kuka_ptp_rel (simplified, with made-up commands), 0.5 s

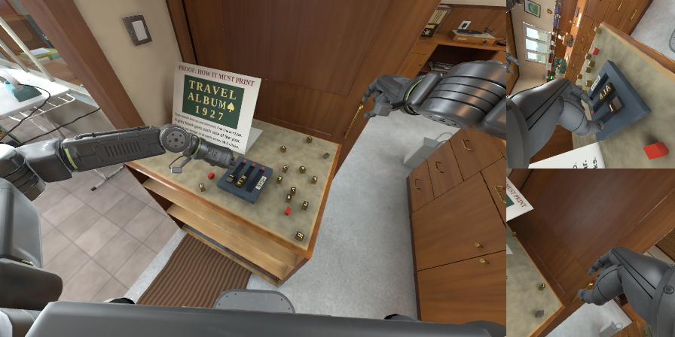R joints 125 72 -110 127 48 -60 68, 541 -267 313, 47 0 -88, 88 0 47, 19, tips 12 17 104, 12 61 105, 6 36 63, -9 34 55, -18 32 50. L joints 87 54 -100 108 109 -36 -74, 507 110 97, 45 -15 -88, 27 96 -2, 18, tips 12 -18 104, 13 -61 105, 6 -36 63, -8 -34 55, -18 -33 50. Torso joints 732. Base. Camera 131 3 538, 65 3 -76, 5 -100 0

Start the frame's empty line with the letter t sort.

L: PTP_REL {A1 3.58, A2 3.02, A3 -5.63, A4 0.58, A5 -16.00, A6 6.51, A7 28.96}
